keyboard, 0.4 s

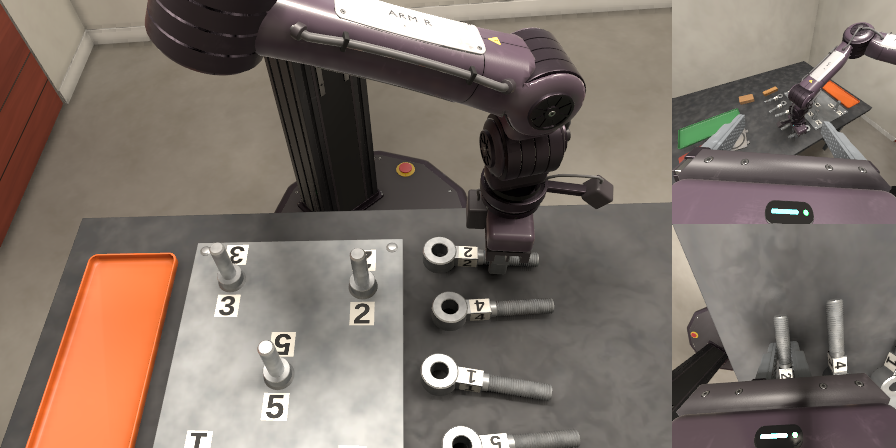R 120 688 437, -3 100 1, -12 0 -99, 18. L 306 259 594, -49 46 -74, -81 7 58, 110. Camera 695, -10 80 59, 99 12 0

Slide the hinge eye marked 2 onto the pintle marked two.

R> r15 q1 x18
